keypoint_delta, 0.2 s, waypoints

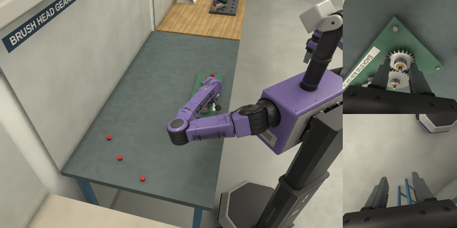R 798 882 1319, 0 100 0, -82 0 -57, 50. L 170 1017 1063, -9 95 30, -95 0 -31, 40. Base. Camera 1063, -1 71 70, 100 1 0

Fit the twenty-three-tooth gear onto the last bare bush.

R500500501 L500495500500500500500500501 B500500500
